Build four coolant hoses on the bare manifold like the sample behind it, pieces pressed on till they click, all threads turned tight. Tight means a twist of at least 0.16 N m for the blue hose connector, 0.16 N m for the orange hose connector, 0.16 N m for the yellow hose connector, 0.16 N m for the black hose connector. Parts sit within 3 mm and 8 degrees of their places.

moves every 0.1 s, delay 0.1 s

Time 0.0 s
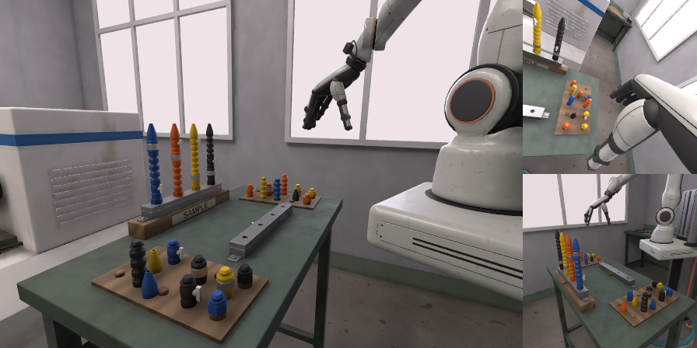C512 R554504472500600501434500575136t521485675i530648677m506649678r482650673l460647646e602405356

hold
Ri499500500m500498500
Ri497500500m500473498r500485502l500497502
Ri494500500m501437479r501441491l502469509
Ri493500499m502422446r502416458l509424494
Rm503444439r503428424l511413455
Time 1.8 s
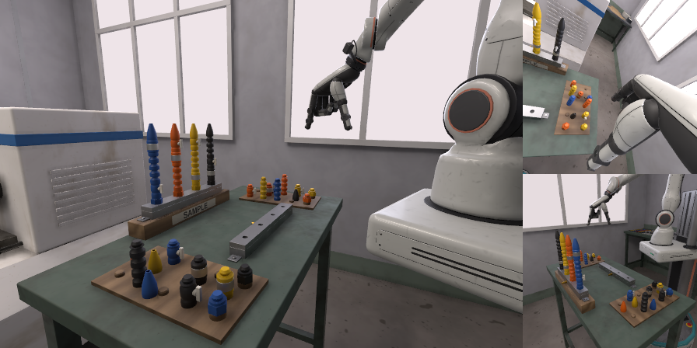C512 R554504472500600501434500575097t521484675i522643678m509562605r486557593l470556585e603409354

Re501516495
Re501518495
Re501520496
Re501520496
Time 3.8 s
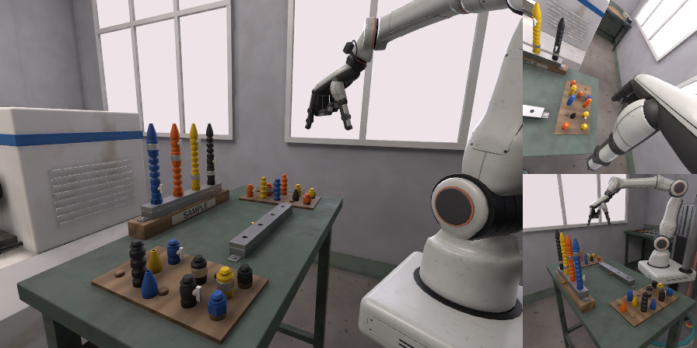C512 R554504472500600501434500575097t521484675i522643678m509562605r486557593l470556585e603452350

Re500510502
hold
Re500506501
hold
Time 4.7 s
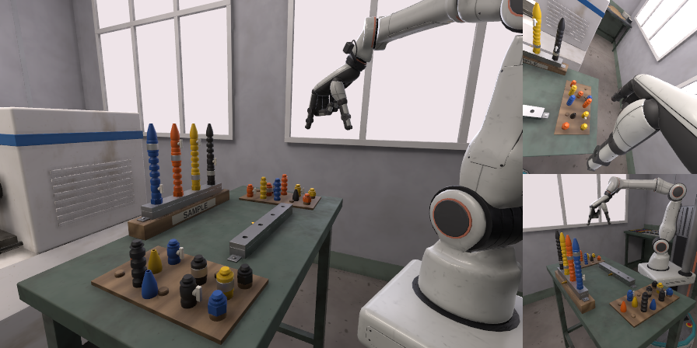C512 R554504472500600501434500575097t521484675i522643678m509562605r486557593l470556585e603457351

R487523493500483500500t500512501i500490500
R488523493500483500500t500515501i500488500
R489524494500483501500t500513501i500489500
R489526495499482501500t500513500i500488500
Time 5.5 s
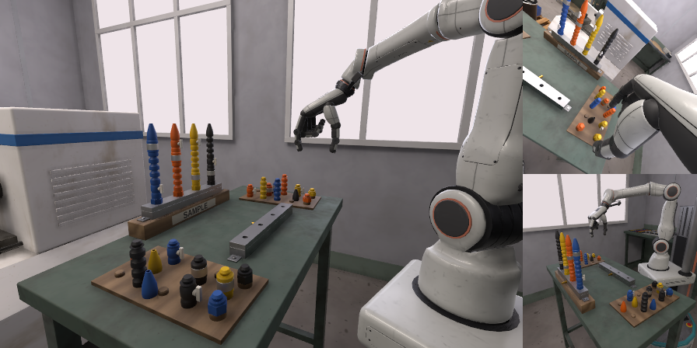C512 R544524467500600501406500533058t522511677i521619678m509562605r486557593l470556585e601456360

R492526495499482500500t500509500i500488500
R493525496500483501500t500510500i500488500
R493525497500484501500t500510500i500494500
R495523497499485500500t500510500i500494500
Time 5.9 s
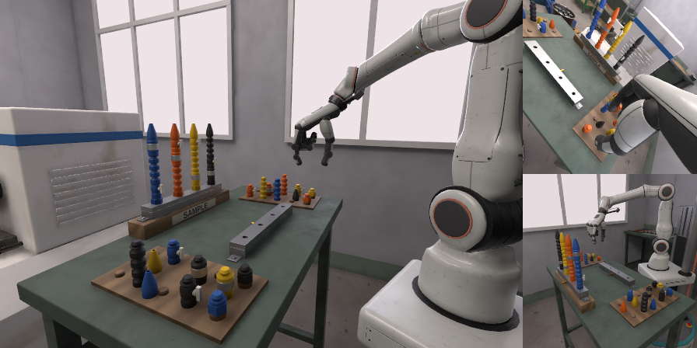C512 R540535465500600501400500508039t522523677i522604678m509562605r486557593l470556585e599456368

R497514498499490500500t500499500i500498500
Rt500510498i501485497m500500498r500500499l500500498
Rt500502500i500497500m500500501r500500501l500500499
Rt500505500i499500500m500500501r500500501
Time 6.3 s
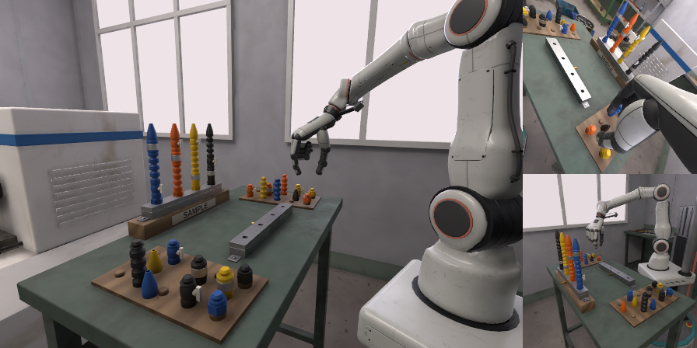C512 R539542464500600501400500492030t522529677i522600678m509562605r486557593l470556585e597457374

Rt500502500i499500500m500500501r500500501
Rt501519496i502482495m500500497r500501497l501500498
Rt500501500i500501500m500501500r500501500l501500501
R501499499m500500501
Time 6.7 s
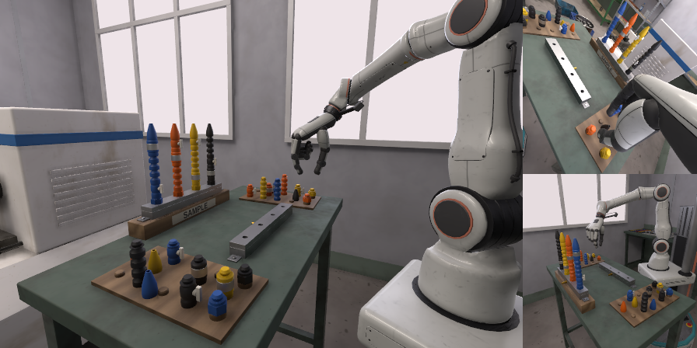C512 R539541464500600500400500493016t522539676i522591677m509561605r486557593l470556584e598457374

Rr500500502
hold
R501500500
hold
R500505500
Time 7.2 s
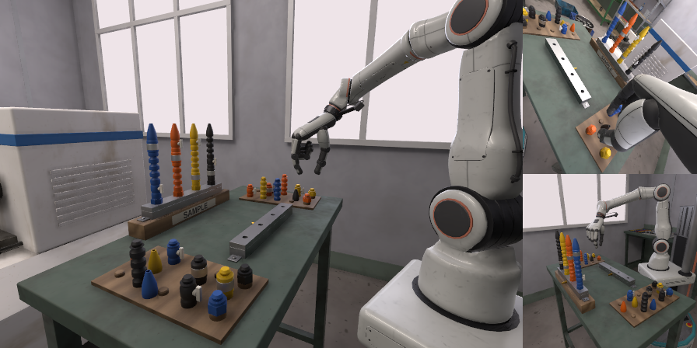C512 R539541464500600501400500493022t521536676i522596678m509562606r486557594l470556585e598457374

R500515500
R500526500
R500533500
R500536500
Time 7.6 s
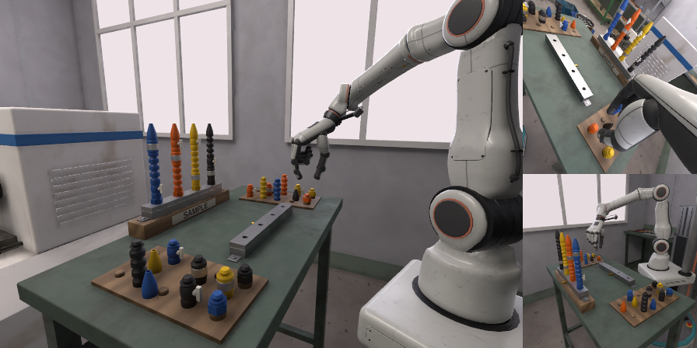C512 R539548464500600500400500493022t521536676i522596678m509562606r486557594l470556585e597457375

R500536500
R501530499t500506500i500497500
R501519499
R501509499i500496500
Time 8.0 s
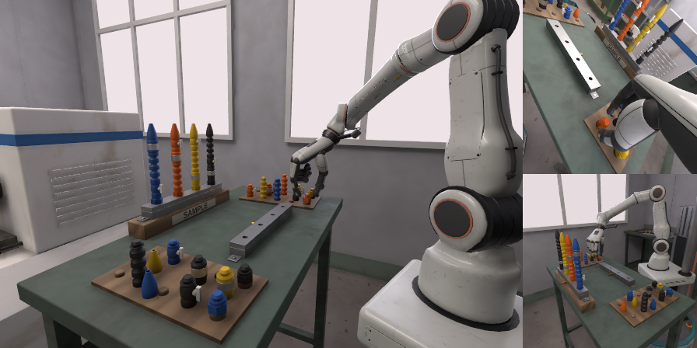C512 R539563464500600500400500493021t522537676i522596678m509562606r486557594l470556585e596458380

Rt500504500i500496500
Rt500504500
Ri500496500
Rt500504500i500496500
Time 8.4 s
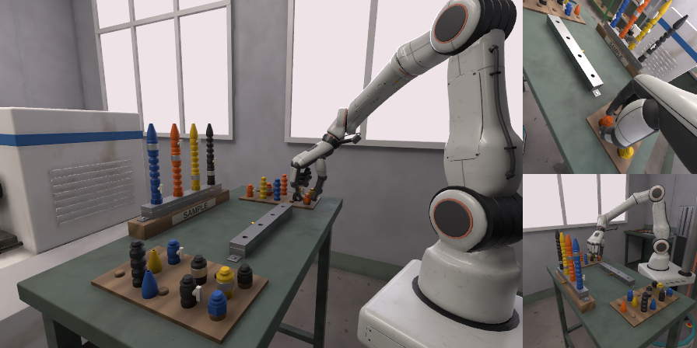C512 R539565464500600500400500493012t522543677i522591678m509561605r486557594l470556585e596458381

Rt500499500i500496500
Rt500502499i500498499r500500499
Rt501509497i501492497m500500497r500500497l500500497
Rt501517495i501486495m500499495r500500496l500500496
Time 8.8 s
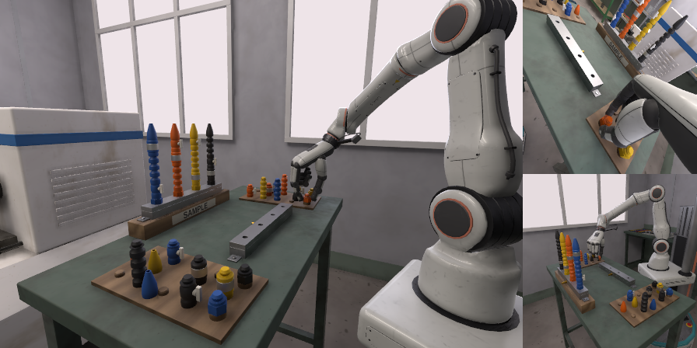C512 R539565464500600500400500493010t522544677i522589678m509561605r486557594l470556585e596458381

Rt501519495i502484495r500500496l501500496
Rm500500495r500500496l501501496
R500493500t501517495m500500495r500500496l501501496
R499481499r500500496
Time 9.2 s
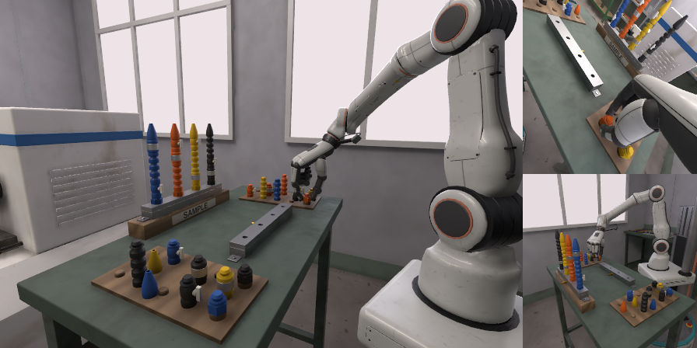C512 R539565464500600500400500493007t522546676i522588677m509561600r486557589l470556580e596458381

R493473490m500500496r500501496l500501497
R483474475i502484495m500500496r500501496l500501497
R475479463
R472485459m500500496r499501496l500501497
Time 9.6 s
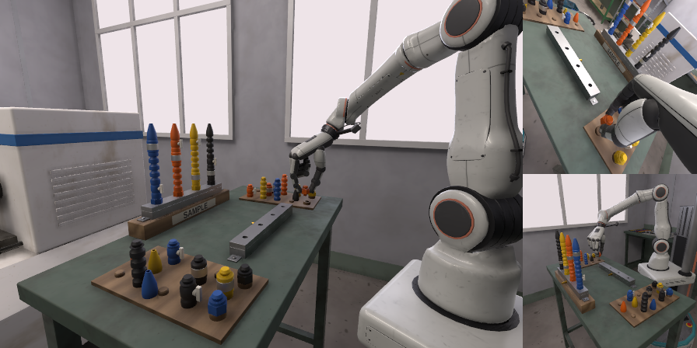C512 R535556459500600501400500493007t521547676i522588677m509561595r486558584l470558576e597457374

R471489458
R470491457m500501497r499501497l500501498
R470492456m500502498r500502498l500501499
R470494457
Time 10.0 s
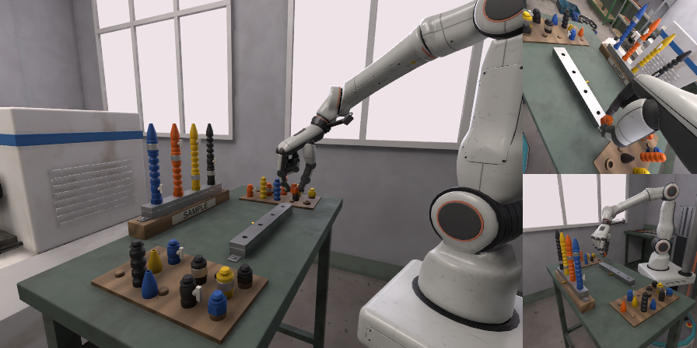C512 R525551443501600501400501493007t521547676i522588677m509561591r486558581l469559573e602456361

R470495457
R470497456
R470499456
R470501458
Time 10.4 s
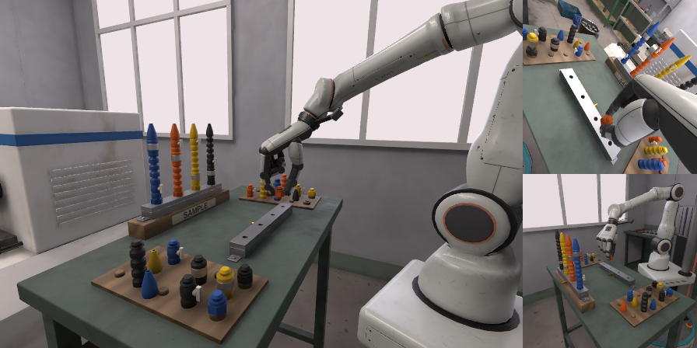C512 R510549422501600501400501493008t521547676i522588677m510563589r486560580l469560572e609457355

R473505462
R480510471
R488510482
R495505493
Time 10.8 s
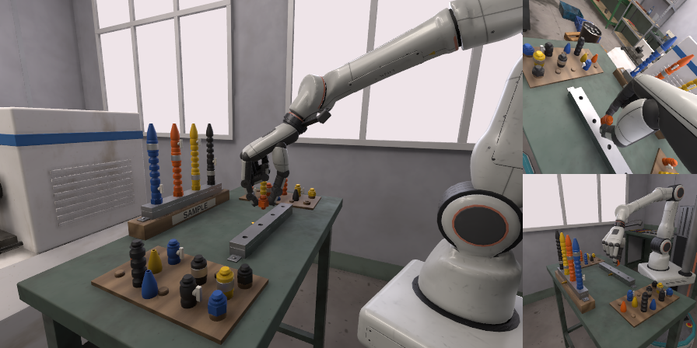C512 R499551406501600501400501493008t521547676i522588677m510563589r486560580l469560572e612458356

R500501499
hold
hold
hold
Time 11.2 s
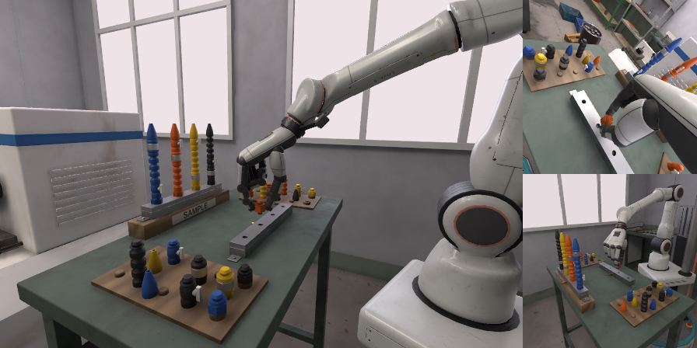C512 R498553403500600501400500493008t521547676i522588677m510563589r486560580l469560572e613458356

hold
R500499501
hold
hold
hold
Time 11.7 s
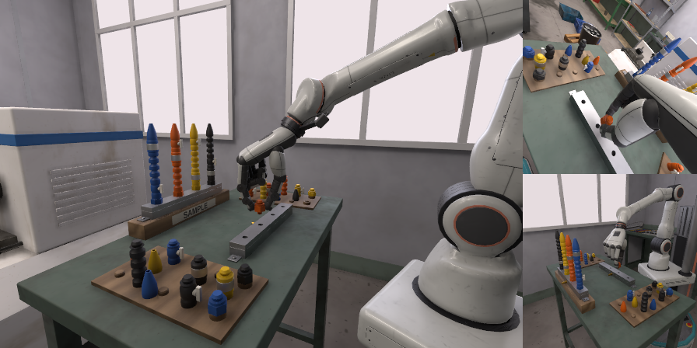C512 R498552404500600500400500493008t521547676i522588677m510563589r486560580l469560572e612457356

R502508500
R503516499
R502517499
R501511500
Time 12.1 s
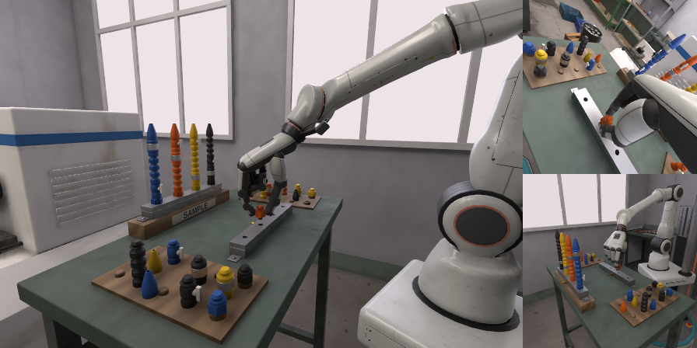C512 R498557403500600500400500493008t521547676i522588677m510563589r486560579l469560572e612457357

R501507500
R501506500
R501505500
R501504500
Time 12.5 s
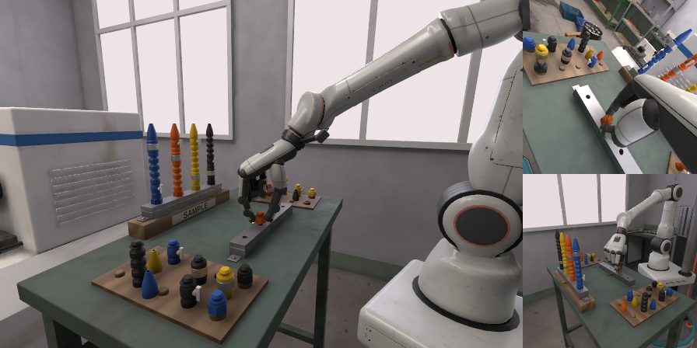C512 R498560403500600500400500493008t521547676i522588677m510563589r486560579l469560572e611457358

hold
hold
Rt501506498i501494498m500500502r500499501l500500501
Rt500496500i500504500m500500503r500499503l500499502
Rt498495500i502504500m500499504r500499504l501499503
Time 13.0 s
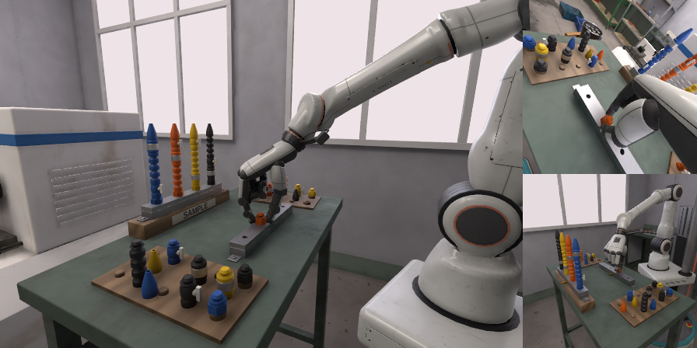C512 R498561403500600500400500493009t521546676i522589677m510563590r486559580l469560573e610457358

Rt492498500i508502500m500499504l501499503
Rt486503500i514497500m500500503r500500503l501500503
Rt483508500i515493500m500500503
Rt488509500i510492500r500500502l500500502
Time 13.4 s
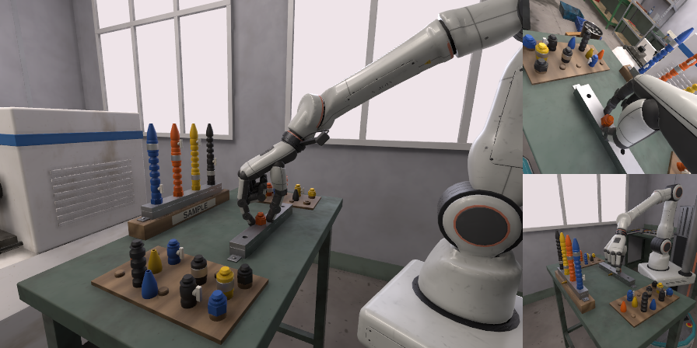C512 R498561403500600500400500493010t511545676i533590677m510563595r486559584l469558577e610457358

Rt498510500i502491499m500500502
Rt507512499i496488498r500499502
Rt511513498i494487496m500500502
Rt512509499i495491497l501499501
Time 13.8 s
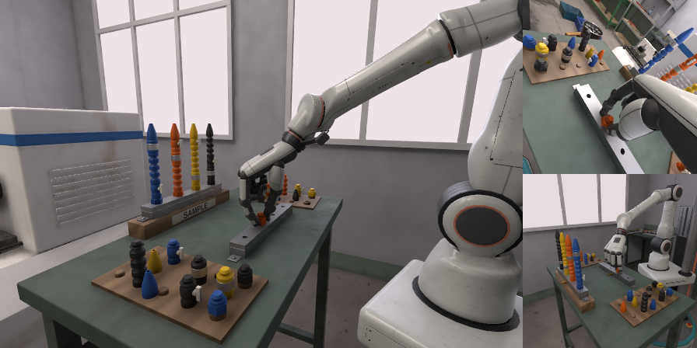C512 R498561403500600500400500493000t504553676i538581677m510563597r486558587l469558578e610457358

Rt512508499i495492497
Rt512508498i494492496r500500501
R500500500t513509497i494492496
Rt513510497i493491496
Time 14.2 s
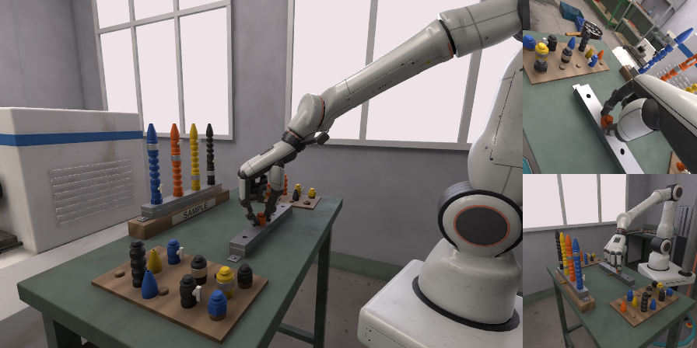C512 R498561403500600500400500493001t508551677i534583678m510562598r486558588l469557579e610457358

Rt513511496i493490496
Rt513512496i493489496m500500501
Rt513513496i495488496l500500501
Ri497488496
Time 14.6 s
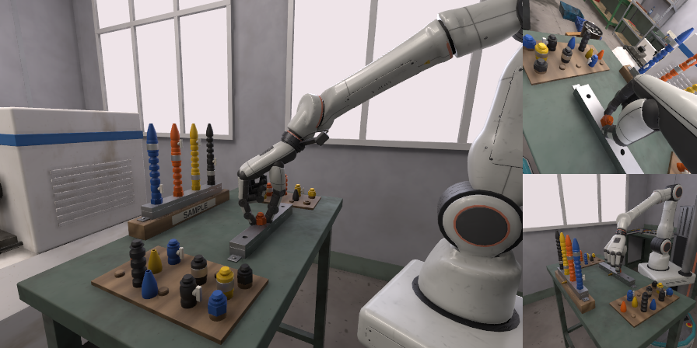C512 R498561403500600500400500493007t516546677i525587678m509562599r486558588l469557579e610457358

Rt504500499i498502500
Rt501497499i499504500
Rt500496499i500505500
Rt495498500i505503500
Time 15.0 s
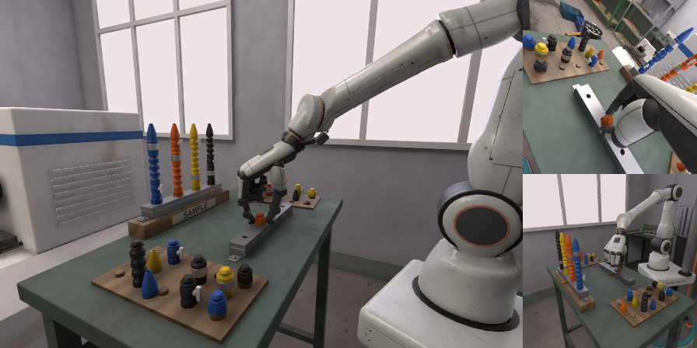C512 R498561403500600500400500493011t521544676i522590678m510563599r486558588l469557580e610457358

Rt488502500i511499500
Rt484507500i516494500
Rt486509500i514492500
Rt494510500i506491499
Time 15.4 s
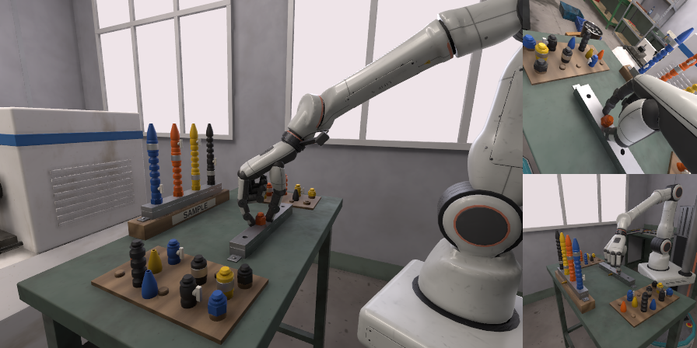C512 R498561403500600500400500493008t507546676i536589678m510563599r486558588l469557580e610457358

Rt504511499i498489498
Rt510513498i493487496
Rt512509499i494491497
Rt512508499
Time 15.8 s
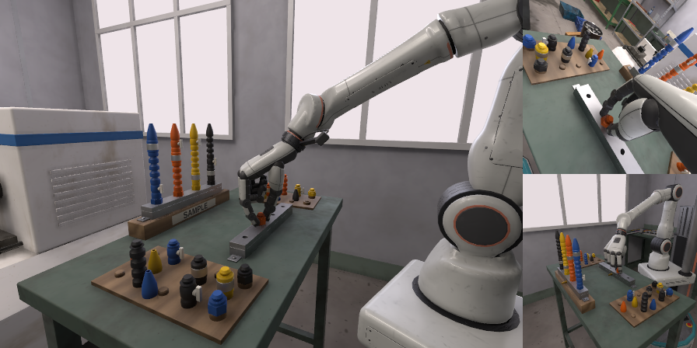C512 R498561403500600500400500493000t505554676i537580677m510563599r486558588l469557580e610457358

Ri495492497
Rt512509498i494492497
Rt513509497i493492496
Rt514510496i493491496
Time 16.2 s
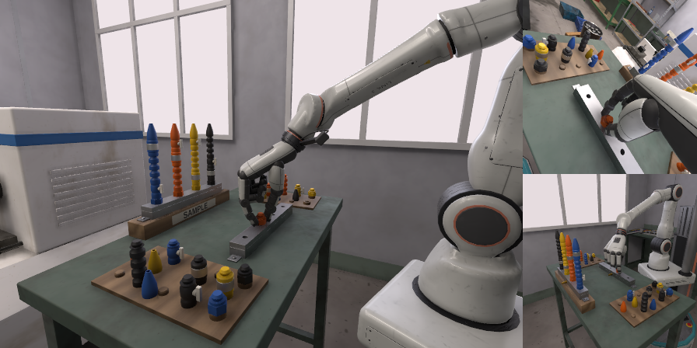C512 R498561403500600500400500493002t508550677i533584678m510563599r486558588l469557580e610457358

Rt514512496i494490496
Rt513513496i495489496
Rt512514496i496488496
Rt505500499i496501500
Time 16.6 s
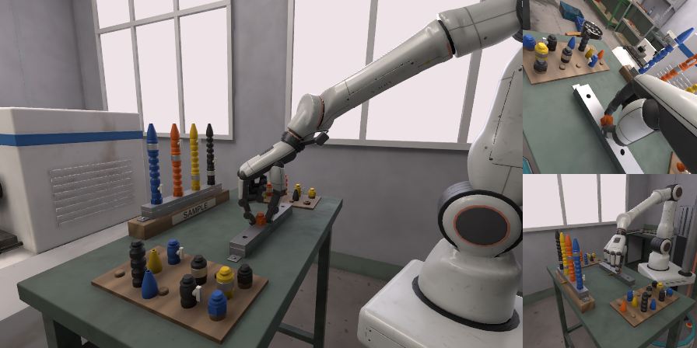C512 R498561404500600500400500493008t517546677i525587678m510563599r486558588l469557580e610457358

Rt503498499i498503500
Rt502497499i500505500
Rt498498499i503503499
Rt491500500i509500500
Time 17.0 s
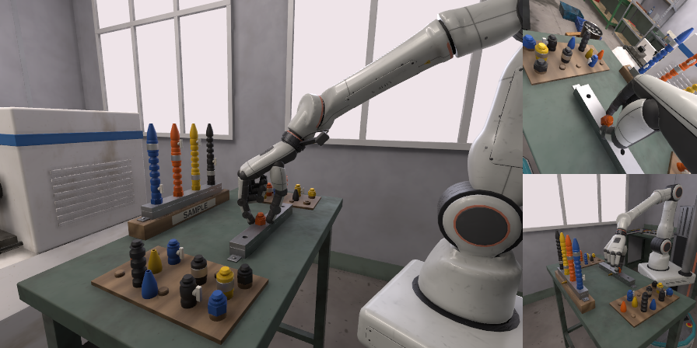C512 R498561403500600500400500493012t521544676i522591678m510563599r486558588l469557580e610457358

Rt485505500i514496500
Rt484508500i515492500
Rt491509500i509492500
Rt500511499i501490498
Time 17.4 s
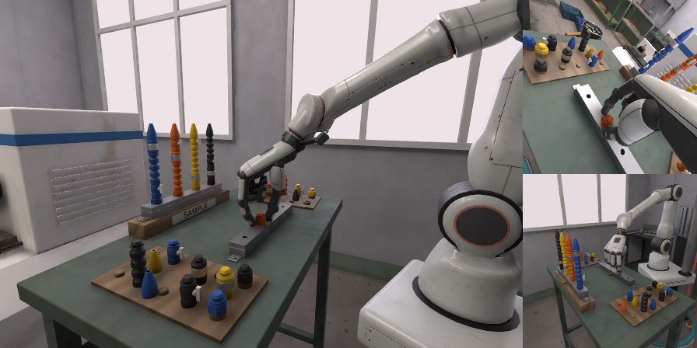C512 R498561403500600500400500493005t504548676i539586678m510563599r486558588l469557580e610457358

Rt508513499i495488497
Rt510513498i493487496
Rt512508499i495492498
Ri495492497
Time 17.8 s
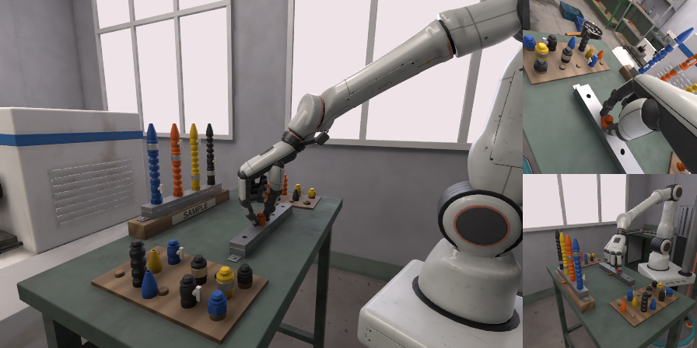C512 R498561403500600500400500493000t505554676i537581677m510563599r486558588l469557580e610457358

Rt513508498i495492496
Rt513509497i494492496
Rt513510497i493492496
Rt514511496i493491496
